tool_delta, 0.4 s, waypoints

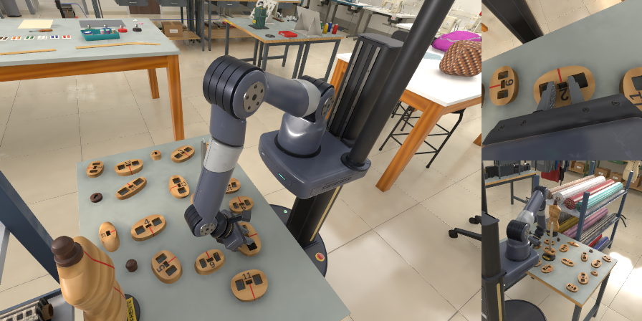R 81 682 429, 61 75 27, 40 0 -91, 27. Base. Camera 1448, 6 65 76, 100 -9 0

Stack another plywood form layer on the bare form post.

R567474372501500500473 B500500500
